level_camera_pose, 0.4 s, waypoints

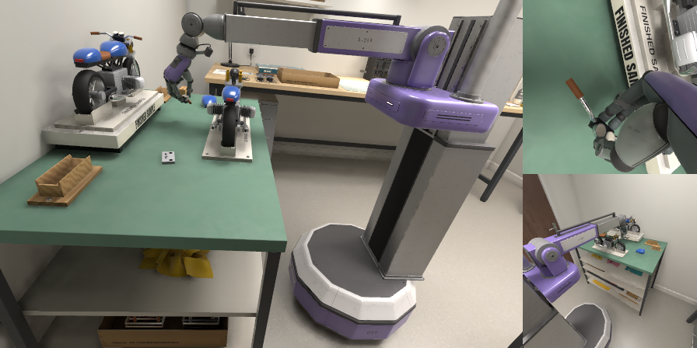R -249 249 973, 16 92 36, -72 36 -60, 17, tips 15 31 122, 24 62 123, 6 62 123, -8 29 65, -17 31 57. Base. Camera 1201, 5 48 88, 99 -11 0
R438562493516592536428536440017t500500500i500500500m500500500r500500500l500500500 B500500500

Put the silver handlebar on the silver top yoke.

R438562493516592536428536440001t500509497i499495499m499494498r499500499l501500501 B473603501
